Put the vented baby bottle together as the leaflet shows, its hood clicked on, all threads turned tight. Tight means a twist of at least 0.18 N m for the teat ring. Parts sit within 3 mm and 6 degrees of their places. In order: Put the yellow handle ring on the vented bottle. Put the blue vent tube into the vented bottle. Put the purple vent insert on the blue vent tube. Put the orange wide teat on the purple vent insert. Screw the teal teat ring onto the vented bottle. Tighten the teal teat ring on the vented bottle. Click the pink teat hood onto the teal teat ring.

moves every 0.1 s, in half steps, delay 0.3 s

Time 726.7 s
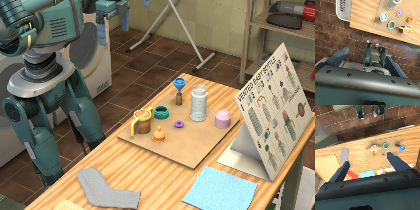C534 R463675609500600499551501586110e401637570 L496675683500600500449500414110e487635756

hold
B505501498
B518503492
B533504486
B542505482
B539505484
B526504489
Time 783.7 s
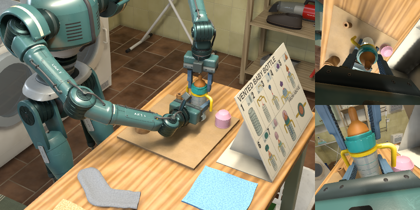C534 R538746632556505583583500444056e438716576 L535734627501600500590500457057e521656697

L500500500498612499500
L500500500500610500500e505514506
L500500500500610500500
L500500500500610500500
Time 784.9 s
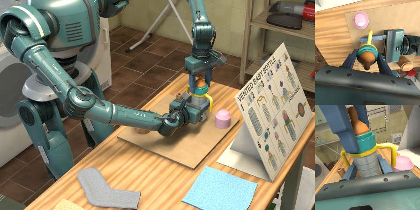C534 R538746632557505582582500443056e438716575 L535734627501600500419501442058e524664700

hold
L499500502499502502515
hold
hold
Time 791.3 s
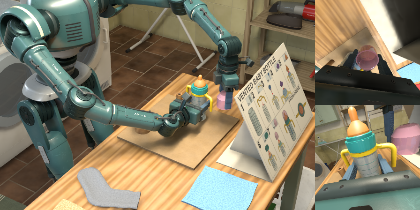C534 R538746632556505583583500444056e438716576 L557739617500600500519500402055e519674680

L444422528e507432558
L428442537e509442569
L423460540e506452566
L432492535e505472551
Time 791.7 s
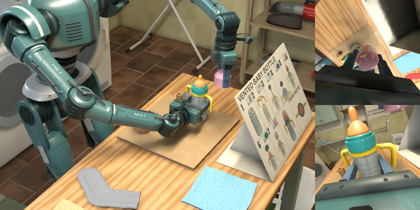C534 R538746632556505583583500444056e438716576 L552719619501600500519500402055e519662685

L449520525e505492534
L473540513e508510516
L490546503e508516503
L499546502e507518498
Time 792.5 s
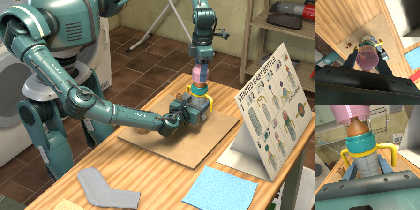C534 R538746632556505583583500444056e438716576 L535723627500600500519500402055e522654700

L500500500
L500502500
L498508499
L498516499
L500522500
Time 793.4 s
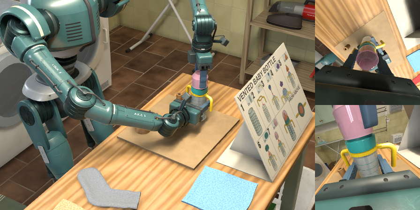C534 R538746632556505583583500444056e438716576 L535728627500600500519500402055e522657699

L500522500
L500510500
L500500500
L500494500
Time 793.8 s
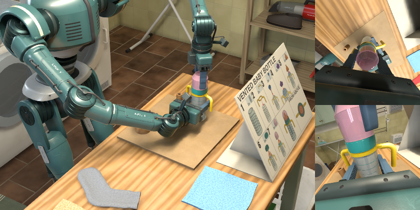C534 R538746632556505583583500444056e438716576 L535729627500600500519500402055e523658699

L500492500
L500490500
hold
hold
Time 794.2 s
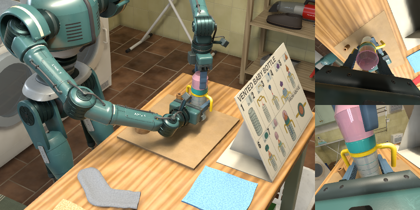C534 R538746632556505583583501444056e438716576 L535729627500600500519500402055e523658699

hold
L498498499499500502517
L498500499
L500502500
hold
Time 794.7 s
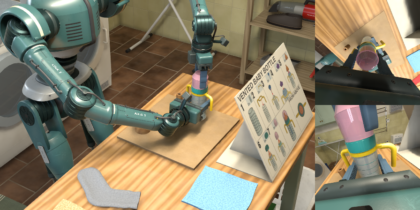C534 R538746633556505583583500444056e438716576 L535728627500600500519500402055e523658700

hold
hold
hold
hold
R500500500500500500516 L500474500e494482501
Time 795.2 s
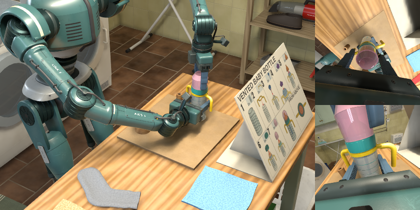C534 R538746632556505583583500444056e438716576 L535728627500600500519500402072e523658700

L500444500
L499414504
R498498499 L495404514
R489498484 L486406532e485452537
R476494465e479486467 L474418548
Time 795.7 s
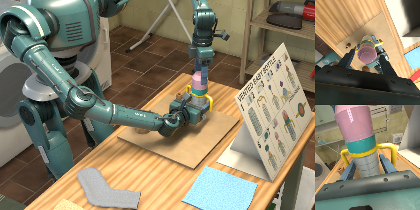C534 R538746632556505583583501444072e438716576 L535720627500600500519500402072e522655700

R465492447e466486458 L473438550
R460490440e460486456 L480456537
R459494438 L489480519
R461492439
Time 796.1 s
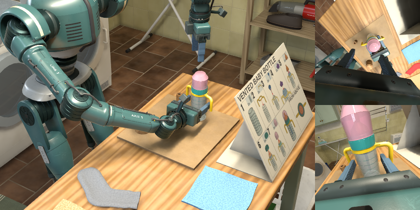C534 R534745628556505583583500444072e436715573 L532702635500600499519499402072e519646707

R467492451 L500500500
R476494465
R487496483
R495498494
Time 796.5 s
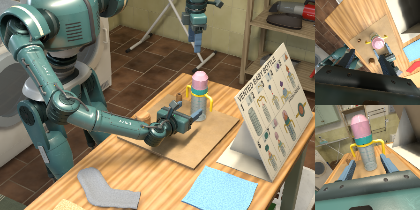C534 R526744615556506583583500444072e427712564 L529698638500600500519500402072e518643713

hold
hold
hold
hold
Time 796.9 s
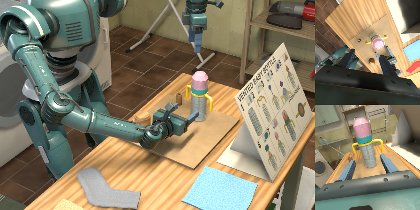C534 R524743612556505583583500444072e424711561 L530698638499600500519500402072e518643713

hold
hold
hold
hold
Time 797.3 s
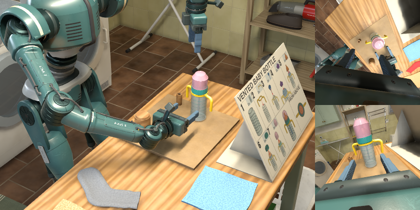C534 R524743612556505583583500444072e424711561 L530698638499600500519500402072e518643712

hold
hold
hold
hold
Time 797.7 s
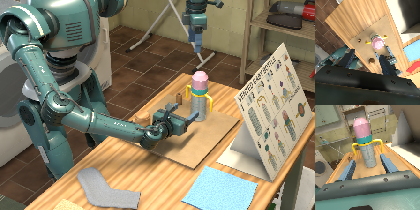C534 R524743612556505583583500444072e424711561 L530698638499600500519500402072e518643712

done
